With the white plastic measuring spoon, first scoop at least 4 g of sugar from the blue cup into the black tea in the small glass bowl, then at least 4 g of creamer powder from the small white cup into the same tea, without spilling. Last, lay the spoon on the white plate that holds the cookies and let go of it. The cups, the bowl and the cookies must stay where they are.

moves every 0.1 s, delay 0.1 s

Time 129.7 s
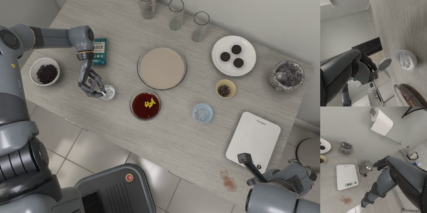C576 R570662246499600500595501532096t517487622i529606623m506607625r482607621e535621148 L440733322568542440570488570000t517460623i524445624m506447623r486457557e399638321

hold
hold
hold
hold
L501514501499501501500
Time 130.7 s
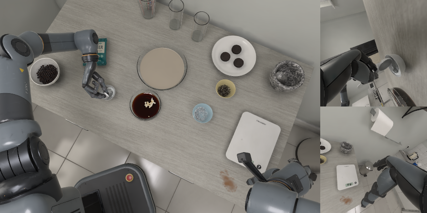C576 R569662246499600500595501532096t517487622i529606623m506607625r482607621e535621148 L440743322567542438571490570000t517461623i524445624m506447623r486457557e400650320

L491500489
L492500491
L495502496
L500503501
L504503504
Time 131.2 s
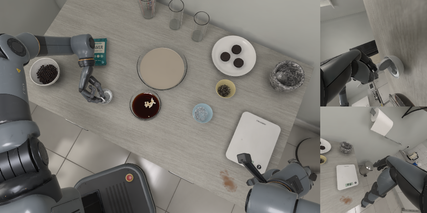C576 R569662246499600500595501532096t517487622i529606623m506607625r482607621e535621148 L437744319567542438571490570000t517461623i524445624m506447623r486457557e398648320

L505503505
L506502506
L506500507
L506500507
L506500506
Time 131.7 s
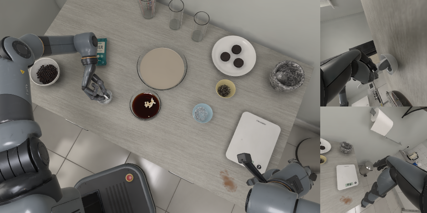C576 R569662246499600500595501532096t517487622i529606623m506607625r482607621e535621148 L440745322566542438571490570000t517461623i524445624m506447623r486457557e400652320

L506499506t501487496m500505498
L506499507
L506499505
L504498504501500499500
L504497504503500497500
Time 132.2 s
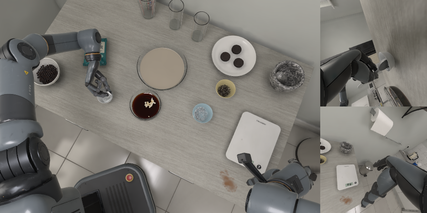C576 R569662246499600500595501532096t517487622i529606623m506607625r482607621e535621148 L443744325566542438571490570000t517460624i524445625m506447623r486457557e402654320

L503497503504500496500
L501498501505500495500
L499498499508500493500
L497499496511500491500
L495499495512500489500
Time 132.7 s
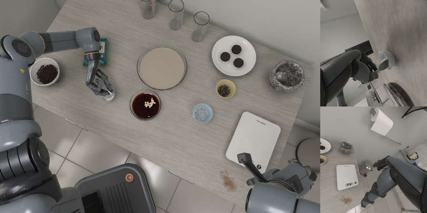C576 R569662246499600500595501532096t517487622i529606623m506607625r482607621e535621148 L444743326571542443569475568000t517460624i524445625m506447623r486457557e398646321

L494500494513500488500
L494501494514499487500
L494502494513499487500
L494503494513500488500
L495503495513501489500
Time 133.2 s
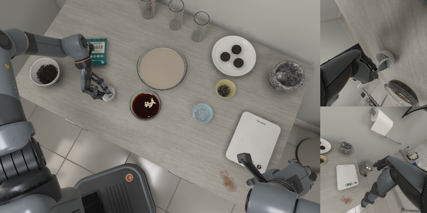C576 R569662246499600500595501532096t517487622i529606623m506607625r482607621e535621148 L441744323580537453559444558000t517460624i524445625m506447623r486457557e395633319

L495502495512502489500
L494502496511503490500
L494502497510503491500
L495502498508504492500
L496501499507505493500
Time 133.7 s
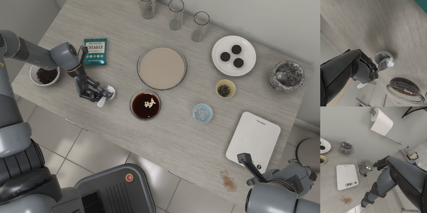C576 R569662246499600500595501532096t517487622i529606623m506607625r482607621e535621148 L438745321585531457549423541000t517460624i524445625m506447623r486457557e394627319

L494500498507506493500
L492500497507507492500
L491499496508508490500
L490499496508508489500
L489498497508509489500
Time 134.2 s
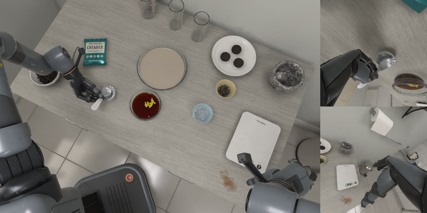C576 R569662246499600500595501532096t517487622i529606623m506607625r482607621e535621148 L434745320583524449539411523000t517460624i524445625m506447623r486457557e393626318

L490496498507509489500
L491496499506509490500
L492496500506508491500e500501500
L496497500503505494500e502501501
L499499500501502498500e500500500
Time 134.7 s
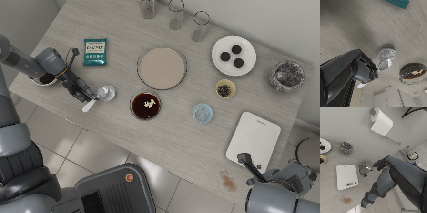C576 R569662246499600500595501532096t517487622i529606623m506607625r482607621e535621148 L429743319578516439524403506000t517460624i524445625m506447623r486457557e393626318

hold
hold
hold
hold
hold
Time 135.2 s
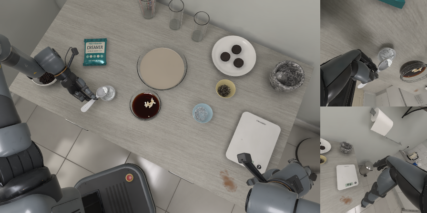C576 R569662246499600500595501532096t517487622i529606623m506607625r482607621e535621148 L429743319577515438524403505000t517460624i524445625m506447623r486457557e393626318

hold
hold
hold
L511486497500505500500
L524473493499510501500
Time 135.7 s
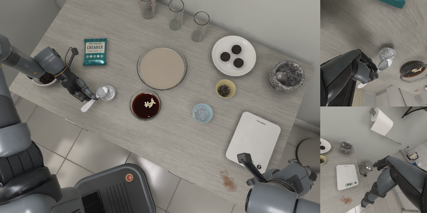C576 R569662246499600500595501532096t517487622i529606623m506607625r482607621e535621148 L430742318577515438524403505000t517460624i524445625m506447623r486457557e395624318

L535476489498511503500
L541484486498511505500
L543489486497511507500
L543491487497511509500
L540493490497510512500
